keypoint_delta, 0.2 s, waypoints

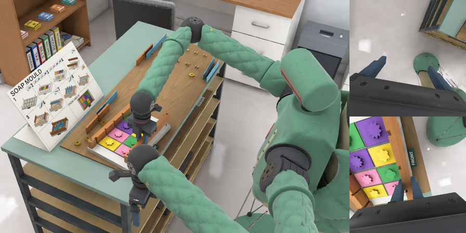R -75 1199 1130, 0 100 1, 85 0 -53, 19. L -43 1026 700, 0 100 0, 32 0 95, 110. Base. Camera 1289, 3 68 73, 100 -5 0

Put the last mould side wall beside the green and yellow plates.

R500510500516500490484500510 L500500500500500500500500500 B500500500
